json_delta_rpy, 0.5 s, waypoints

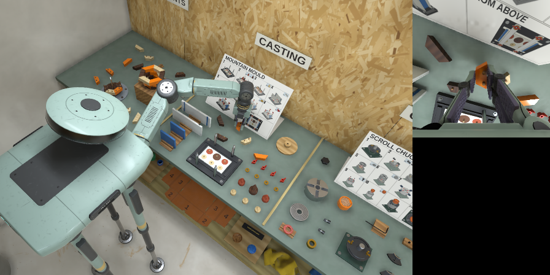R 773 -213 75, 0 0 -100, 36 -93 0, 22. Base. Camera -159 -649 1318, 49 33 -81, 62 -78 5

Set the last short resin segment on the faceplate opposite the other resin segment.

{"arm": {"position": {"x": -26.9, "y": 57.0, "z": 101.9}, "rotation": {"roll": 0.0, "pitch": 0.4, "yaw": 12.4}, "grip": 0.10}}
